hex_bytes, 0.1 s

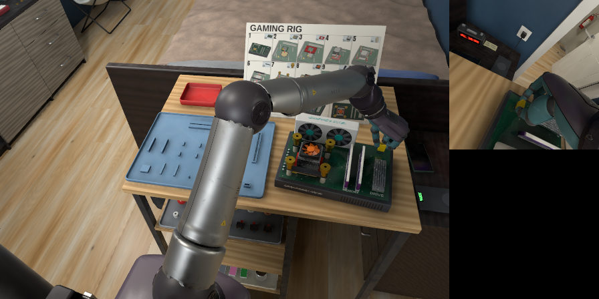R 383 695 626, 0 100 4, 93 1 -36, 4, tips 15 32 124, 16 58 125, 7 45 63, -10 43 56, -22 42 51. Base. Camera 774, -6 73 68, 100 8 0

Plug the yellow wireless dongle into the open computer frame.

7FA7FF7E8800800800FFF7FB7F280C800800800800800800800800800800800800800800800
